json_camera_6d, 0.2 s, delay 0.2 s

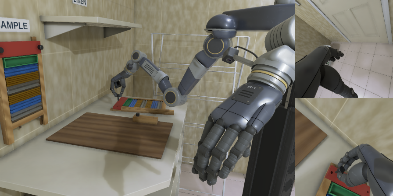R -164 -21 1225, -3 96 27, -99 -7 13, 9, tips 15 33 124, 25 57 126, 6 57 125, -10 43 56, -22 42 51. L 134 107 381, -3 96 28, 85 -12 51, 96, tips 15 12 123, 21 -106 124, 4 -106 125, -13 -107 122, -28 -104 102. Base. Camera 426, 4 -96 -28
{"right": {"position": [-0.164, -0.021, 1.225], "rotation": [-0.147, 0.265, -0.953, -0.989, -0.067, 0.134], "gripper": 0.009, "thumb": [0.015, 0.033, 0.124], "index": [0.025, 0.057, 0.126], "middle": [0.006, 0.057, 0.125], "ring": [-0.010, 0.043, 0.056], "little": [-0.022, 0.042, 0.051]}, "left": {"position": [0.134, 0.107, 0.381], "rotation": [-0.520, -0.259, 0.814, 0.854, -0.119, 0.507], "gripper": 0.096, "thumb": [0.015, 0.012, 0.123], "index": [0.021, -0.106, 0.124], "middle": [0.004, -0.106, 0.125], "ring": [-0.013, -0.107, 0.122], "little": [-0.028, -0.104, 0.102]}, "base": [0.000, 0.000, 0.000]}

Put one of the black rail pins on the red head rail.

{"right": {"position": [-0.170, -0.005, 1.232], "rotation": [-0.128, 0.272, -0.954, -0.991, -0.066, 0.114], "gripper": 0.000, "thumb": [0.017, 0.046, 0.120], "index": [0.022, 0.048, 0.123], "middle": [0.006, 0.053, 0.123], "ring": [-0.010, 0.043, 0.056], "little": [-0.021, 0.042, 0.051]}, "left": {"position": [0.134, 0.107, 0.381], "rotation": [-0.520, -0.259, 0.814, 0.854, -0.119, 0.507], "gripper": 0.096, "thumb": [0.015, 0.012, 0.123], "index": [0.021, -0.106, 0.124], "middle": [0.004, -0.106, 0.125], "ring": [-0.013, -0.107, 0.122], "little": [-0.028, -0.104, 0.102]}, "base": [0.000, 0.000, 0.000]}
